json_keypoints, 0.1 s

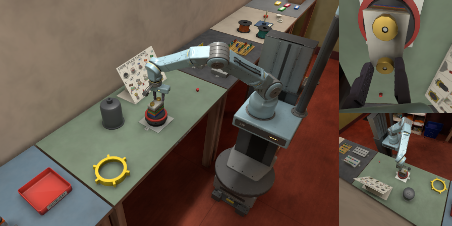R 423 -477 149, 0 0 -100, 30 -95 0, 35. Camera 1303 264 1040, -61 -45 -66, -60 80 0
{"arm": {"points": [422.7, -477.2, 269.5, 414.7, -450.6, 149.5, 431.3, -503.5, 149.5]}}

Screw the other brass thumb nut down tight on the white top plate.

{"arm": {"points": [429.9, -474.6, 269.5, 409.9, -454.0, 149.7, 448.7, -493.6, 149.2]}}
